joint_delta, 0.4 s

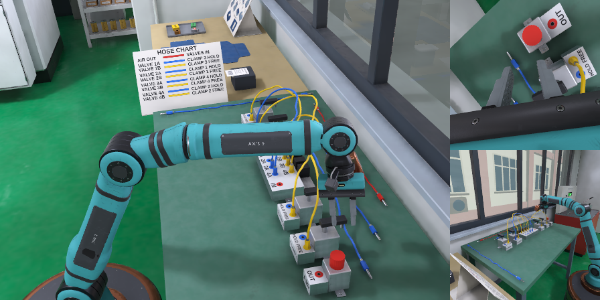R joints -13 21 66 -16 87 -84, 880 130 184, 16 -24 -96, -98 -14 -13, 36. Base. Camera 939 -778 1001, -31 77 -55, 94 34 -7

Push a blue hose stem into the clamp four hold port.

R478565503423439353500 B500500500
